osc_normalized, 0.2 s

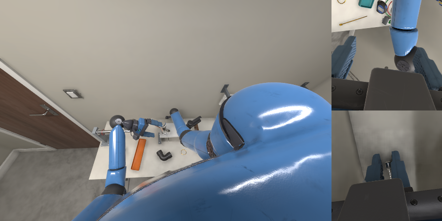R 481 -438 17, -3 -31 -95, -89 45 -12, 17. L 376 -149 350, -40 -75 -52, -2 -56 83, 94. Base. Camera 92 -38 962, 50 -31 -81, -53 -85 0

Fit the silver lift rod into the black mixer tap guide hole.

[-0.001, -0.002, 0.000, 0.001, 0.000, -0.015, 0.99, 0.000, 0.000, 0.000, 0.000, 0.000, 0.000, -1.00, 0.000, 0.000, 0.000]
